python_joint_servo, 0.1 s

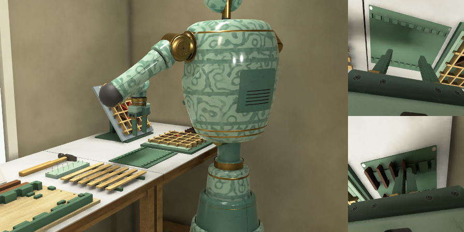R joints 48 15 -45 54 71 -101 27, 539 -203 23, -1 0 -100, 47 -88 0, 5. L joints 7 59 -31 135 89 -116 119, 271 286 113, 0 0 -100, 47 -88 0, 60. Torso joints 414. Base. Camera -1448 1176 569, 83 -52 -20, -53 -85 0
right.servo_j([0.843, 0.263, -0.789, 0.947, 1.234, -1.766, 0.477])
right.gripper.move(0.005)
left.servo_j([0.122, 1.029, -0.541, 2.348, 1.549, -2.028, 2.082])
left.gripper.move(0.060)
torso.move(0.414)
base.move(0.000, 0.000, 0.000)

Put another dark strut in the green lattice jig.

right.servo_j([0.840, 0.268, -0.788, 0.959, 1.237, -1.773, 0.484])
right.gripper.move(0.000)
